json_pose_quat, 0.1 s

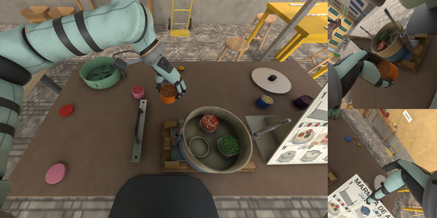R 400 -411 337, -1 0 -100, 99 17 -1, 81, tips 13 -10 103, 18 89 104, 3 90 105. L 448 -16 150, 1 0 -100, 40 92 1, 48, tips 13 -9 104, 18 -70 105, 4 -69 105. Base. Head 0 43. Camera 221 -1 434, 50 0 -86, 0 -100 0
{"right": {"position": [0.400, -0.411, 0.337], "rotation": [0.003, -0.646, -0.764, 0.002], "gripper": 0.081, "thumb": [0.013, -0.010, 0.103], "index": [0.018, 0.089, 0.104], "middle": [0.003, 0.090, 0.105]}, "left": {"position": [0.448, -0.016, 0.150], "rotation": [0.004, 0.202, 0.979, 0.002], "gripper": 0.048, "thumb": [0.013, -0.009, 0.104], "index": [0.018, -0.070, 0.105], "middle": [0.004, -0.069, 0.105]}, "base": [0.000, 0.000, 0.000], "head": [0.000, 0.750]}

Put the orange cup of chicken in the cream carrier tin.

{"left": {"position": [0.405, -0.042, 0.165], "rotation": [-0.002, 0.274, 0.962, 0.001], "gripper": 0.033, "thumb": [0.013, -0.021, 0.103], "index": [0.018, -0.061, 0.104], "middle": [0.004, -0.065, 0.104]}}
